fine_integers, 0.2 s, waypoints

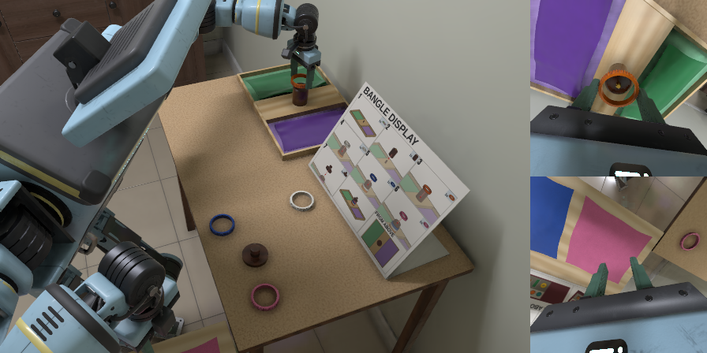R 333 -303 219, 0 1 -100, 26 97 1, 40. L 413 652 116, -1 1 -100, -75 66 1, 66. Base. Camera 595 -605 1011, -16 66 -73, 97 24 1
33336,-30261,21945,4063,31112,104,4017,41316,65207,11594,13008,-28542,-171,6563,0,0,0

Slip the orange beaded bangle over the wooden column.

33344,-30237,21947,4061,31113,103,4017,41366,65209,11494,13016,-28538,-172,5578,-6,-1,1
